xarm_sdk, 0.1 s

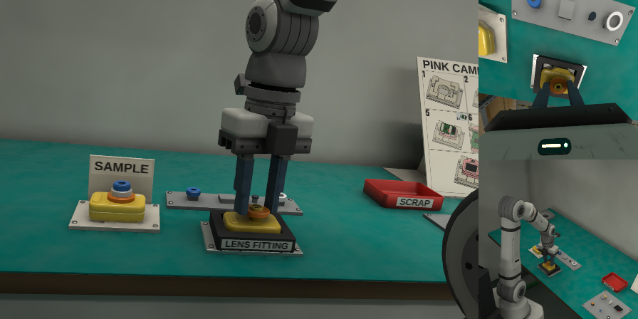R 400 28 54, 0 0 -100, 0 -100 0, 35. Camera -88 339 262, 84 -48 -25, -46 -88 12
arm.set_servo_cartesian([400.4, 27.8, 53.7, -179.9, 0.2, 0.2])
arm.set_gripper_position(269)

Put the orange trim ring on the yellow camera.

arm.set_servo_cartesian([400.7, 27.8, 45.2, -179.9, 0.2, 0.1])
arm.set_gripper_position(206)
